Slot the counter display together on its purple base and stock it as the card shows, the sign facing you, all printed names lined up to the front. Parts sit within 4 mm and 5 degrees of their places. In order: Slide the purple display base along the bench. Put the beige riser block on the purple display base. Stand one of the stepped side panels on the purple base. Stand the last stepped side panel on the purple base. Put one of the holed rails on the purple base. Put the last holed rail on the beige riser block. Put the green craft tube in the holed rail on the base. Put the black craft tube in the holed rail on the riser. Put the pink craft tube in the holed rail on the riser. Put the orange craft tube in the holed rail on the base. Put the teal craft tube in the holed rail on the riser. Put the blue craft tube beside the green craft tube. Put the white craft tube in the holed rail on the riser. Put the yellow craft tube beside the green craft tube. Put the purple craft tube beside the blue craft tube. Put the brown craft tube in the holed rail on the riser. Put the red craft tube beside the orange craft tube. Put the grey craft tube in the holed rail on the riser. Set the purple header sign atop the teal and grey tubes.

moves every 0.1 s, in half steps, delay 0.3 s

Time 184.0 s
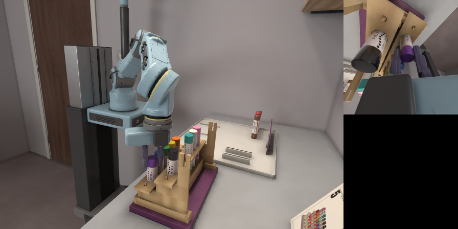C517 R496567362500600500403500475025e481494439

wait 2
R502496502
R504490502
R504470502
R502450506500500500505
R515446537500494500500
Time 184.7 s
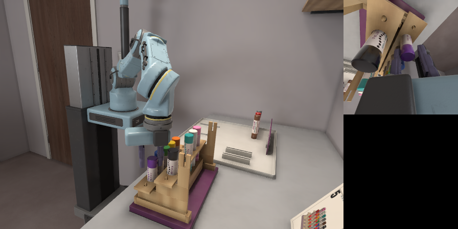C517 R496567363500600500403500475033e481493440

R532454572500488500500
R541458589500484500497
R541460589500484500500e526426572
R547466589500486500500e528436572
R555474588502488500500
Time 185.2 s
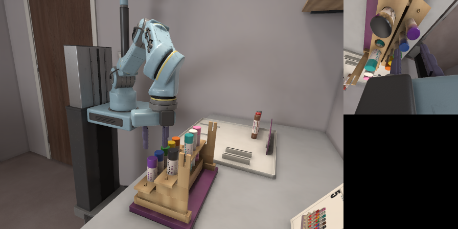C517 R500556371500600500404500471038e483481447

R563486583502484500500
R568496579500480502500
R574504577500482502500
R576510572500484500500
R577512568500484500500
